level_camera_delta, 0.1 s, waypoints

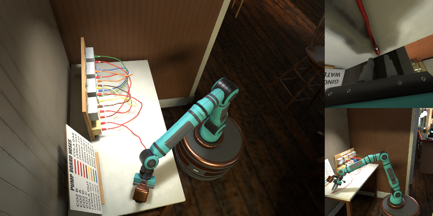R 34 1185 265, -10 76 -64, 99 0 -16, 28. Camera 1229, 10 81 58, 99 -12 0

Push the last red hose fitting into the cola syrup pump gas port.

R499526499486500503500
